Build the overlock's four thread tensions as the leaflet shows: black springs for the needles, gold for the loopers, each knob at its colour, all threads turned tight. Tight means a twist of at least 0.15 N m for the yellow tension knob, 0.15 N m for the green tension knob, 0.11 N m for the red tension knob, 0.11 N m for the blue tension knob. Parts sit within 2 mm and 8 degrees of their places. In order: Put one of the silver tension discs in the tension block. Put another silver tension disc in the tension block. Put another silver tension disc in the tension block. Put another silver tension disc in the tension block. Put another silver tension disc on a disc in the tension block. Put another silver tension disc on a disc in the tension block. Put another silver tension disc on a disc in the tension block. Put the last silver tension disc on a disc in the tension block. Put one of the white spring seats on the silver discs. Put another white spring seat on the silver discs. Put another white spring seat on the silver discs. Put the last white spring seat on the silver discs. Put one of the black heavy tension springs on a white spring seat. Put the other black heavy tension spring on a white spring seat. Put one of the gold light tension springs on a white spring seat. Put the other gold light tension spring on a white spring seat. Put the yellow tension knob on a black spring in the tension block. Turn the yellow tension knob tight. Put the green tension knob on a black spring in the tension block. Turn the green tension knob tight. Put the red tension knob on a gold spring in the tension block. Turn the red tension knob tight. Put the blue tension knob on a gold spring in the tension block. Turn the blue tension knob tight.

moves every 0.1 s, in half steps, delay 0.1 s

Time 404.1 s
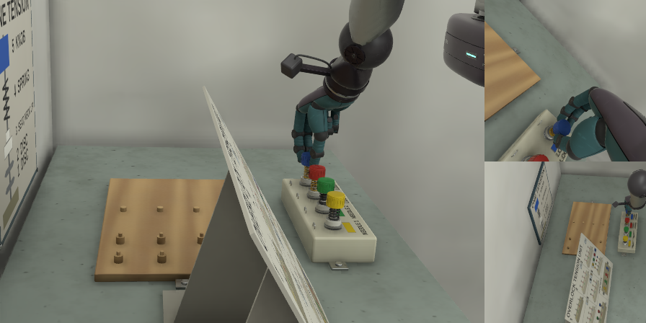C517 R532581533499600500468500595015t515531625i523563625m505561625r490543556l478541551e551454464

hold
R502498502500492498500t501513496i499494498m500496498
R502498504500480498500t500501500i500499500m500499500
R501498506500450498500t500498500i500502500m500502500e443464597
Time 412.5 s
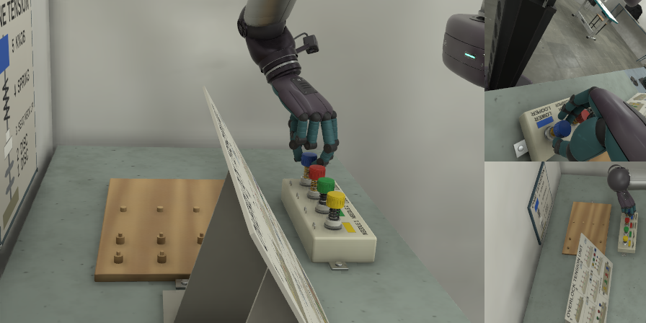C517 R532581533499600500584501445027t515526624i524568626m506568625r490542564l479539559e530475479

R502500502500364498500
R502498500502382498500r500499501
R502498500502424498500
R504498502
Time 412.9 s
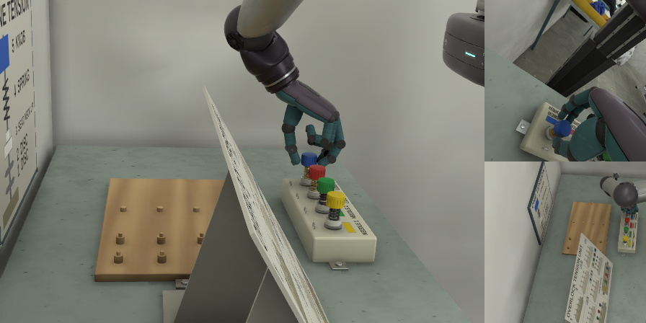C517 R532581533500600499599501513027t515526624i524568626m506568625r490541565l479539559e538476466

hold
hold
hold
R502498500500508500500t500504500i500494500m500495500
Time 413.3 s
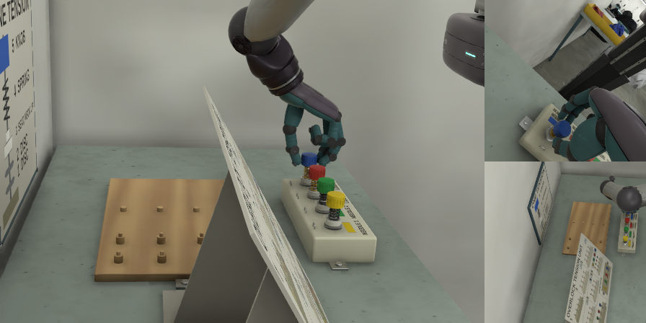C517 R532581533500600500596500527027t515526624i524568626m506568625r490540566l479539559e541476463

R502500500500522500500
R502500502500560500500i500494500m500494500
R504500502500598500500t500504501m500495500
R502500504498624500500t501507498i499496498m500497498
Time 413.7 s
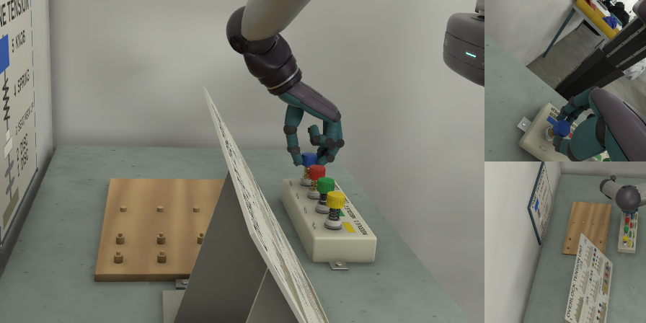C517 R532581533500600500600500505019t514528624i524563626m506562626r490540566l479539559e536476469

R502500504498632500500t503516495i499493497m500495496r500500497l500500498e441494597
R502498504498634500500t505523491i498490496m499491495l501500497
R504498502498636500500t505521493r500500497
R504498502498636502500t505521493i498489497r500500497l501501498
